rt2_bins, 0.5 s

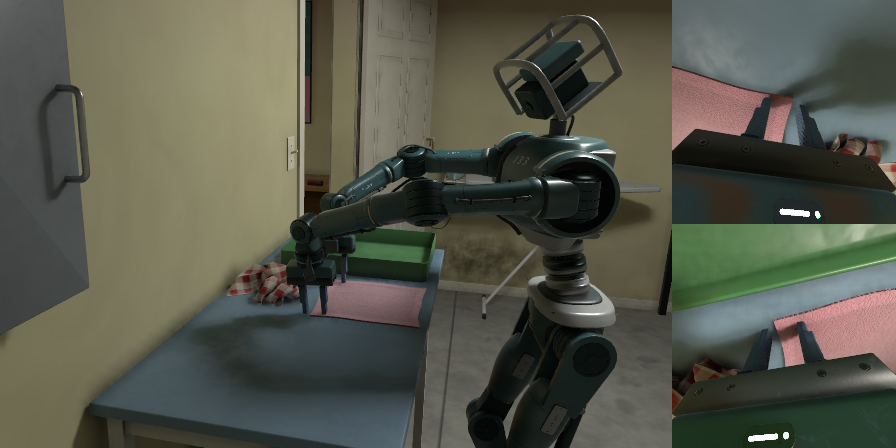R 559 -107 16, -5 15 -99, -99 13 7, 37. L 592 117 17, -9 -13 -99, 99 -15 -7, 36. Base. Camera 459 1408 561, 6 -97 -25, -100 -7 2

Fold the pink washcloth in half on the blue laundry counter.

0 121 129 124 128 128 128 233 122 129 124 128 128 128 232 128 128 128
